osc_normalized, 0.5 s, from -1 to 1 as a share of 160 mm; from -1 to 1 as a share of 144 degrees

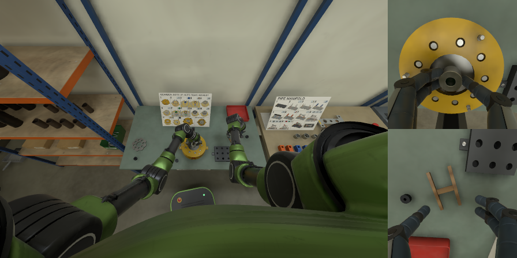R 499 -416 918, 0 0 -100, 2 100 0, 80, tips 0 -49 145, 12 48 147, -12 48 146. L 486 -87 900, 0 0 -100, -23 -97 0, 30, tips 0 23 144, 12 -24 146, -12 -25 146. Base. Head -11 60. Camera 100 -14 1827, 49 -9 -87, -19 -98 0

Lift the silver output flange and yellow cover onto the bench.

[0.001, 0.028, -0.004, 0.000, 0.000, 0.000, -0.28, 0.000, 0.000, 0.000, 0.000, 0.000, 0.000, 0.000, 0.000, 0.000, -0.003, 0.000, 0.130, 0.000, 0.000, 0.000, 0.76, 0.000, 0.000, 0.000, 0.000, 0.007, -0.001, 0.000, 0.013, -0.001, 0.000, 0.000, 0.000, 0.000, 0.000]
